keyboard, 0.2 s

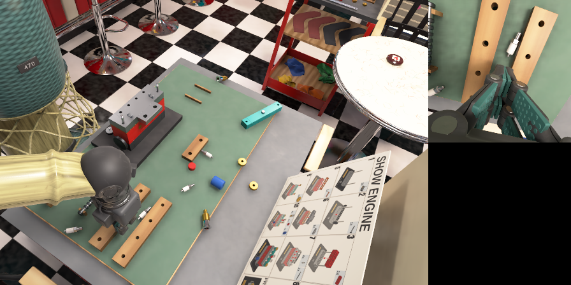R -143 659 247, -1 100 1, 87 1 -50, 0. Base. Camera 724, 8 80 60, 100 -10 0

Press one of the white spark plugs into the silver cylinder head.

> f6
